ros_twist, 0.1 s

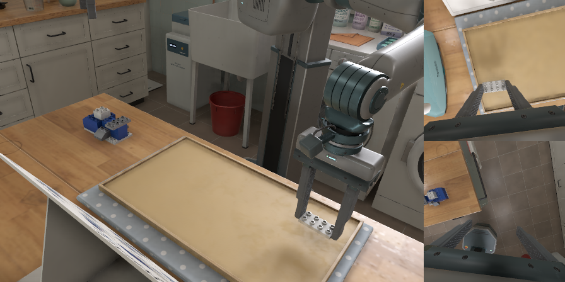R 654 -149 1114, 0 0 -100, 0 -100 0, 128. L 439 765 924, 0 0 -100, 36 -93 0, 63. Base. Camera 848 1099 1390, -40 -75 -53, -89 45 4

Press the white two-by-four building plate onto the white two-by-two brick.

right_twist: {linear: {x: 0.000, y: 0.000, z: 0.000}, angular: {x: 0.00, y: 0.00, z: 0.00}}
right_gripper: {position: 0.128}
left_twist: {linear: {x: 0.080, y: -0.180, z: 0.073}, angular: {x: 0.01, y: -0.01, z: -0.50}}
left_gripper: {position: 0.050}
cmd_vel: {linear: {x: 0.000, y: 0.000}, angular: {z: 0.00}}
